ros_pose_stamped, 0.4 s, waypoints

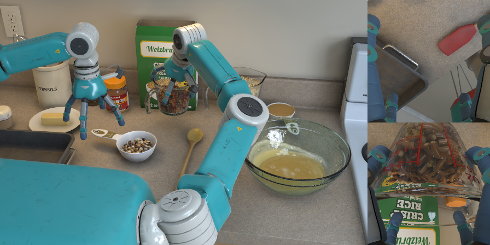R 662 -134 166, 39 31 -86, 5 93 36, 108, tips 0 -62 124, 61 0 124, 0 59 123, -62 0 123. L 419 22 184, 0 0 -100, 0 -100 0, 126, tips 0 73 123, 73 0 123, 0 -73 123, -73 0 123. Camera -552 -389 811, 83 15 -53, 17 -99 -2
right_pose: {position: {x: 0.6617, y: -0.1339, z: 0.1660}, orientation: {x: 0.063, y: 0.963, z: 0.176, w: 0.193}}
right_gripper: {position: 0.1078}
right_thumb: {thumb_x: 0.0000, thumb_y: -0.0622, thumb_z: 0.1242}
right_index: {index_x: 0.0607, index_y: 0.0000, index_z: 0.1237}
right_middle: {middle_x: 0.0000, middle_y: 0.0591, middle_z: 0.1229}
right_ring: {ring_x: -0.0619, ring_y: 0.0000, ring_z: 0.1228}
left_pose: {position: {x: 0.4186, y: 0.0222, z: 0.1842}, orientation: {x: 1.000, y: 0.000, z: -0.001, w: 0.000}}
left_gripper: {position: 0.1261}
left_thumb: {thumb_x: 0.0000, thumb_y: 0.0727, thumb_z: 0.1231}
left_index: {index_x: 0.0728, index_y: 0.0000, index_z: 0.1231}
left_middle: {middle_x: 0.0000, middle_y: -0.0728, middle_z: 0.1231}
left_ring: {ring_x: -0.0728, ring_y: 0.0000, ring_z: 0.1231}

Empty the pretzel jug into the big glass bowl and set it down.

right_pose: {position: {x: 0.6028, y: -0.2401, z: 0.2034}, orientation: {x: 0.167, y: 0.948, z: 0.217, w: 0.159}}
right_gripper: {position: 0.0928}
right_thumb: {thumb_x: 0.0000, thumb_y: -0.0267, thumb_z: 0.1225}
right_index: {index_x: 0.0067, index_y: -0.0020, index_z: 0.1137}
right_middle: {middle_x: 0.0000, middle_y: 0.0082, middle_z: 0.1153}
right_ring: {ring_x: -0.0080, ring_y: -0.0020, ring_z: 0.1158}
left_pose: {position: {x: 0.4180, y: 0.0221, z: 0.1843}, orientation: {x: 1.000, y: 0.000, z: 0.000, w: 0.000}}
